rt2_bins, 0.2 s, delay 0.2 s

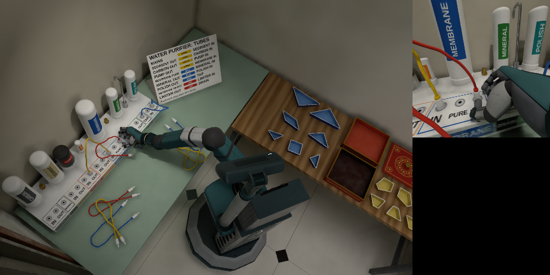R 520 516 60, 7 77 -63, 98 6 17, 15, tips 17 26 107, 17 69 108, 6 44 73. Base. Camera -260 534 1580, 38 -26 -89, -37 -92 11

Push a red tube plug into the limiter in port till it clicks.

0 125 119 137 128 128 126 214 128 128 128 128 128 128 128 128 128 128 128 128
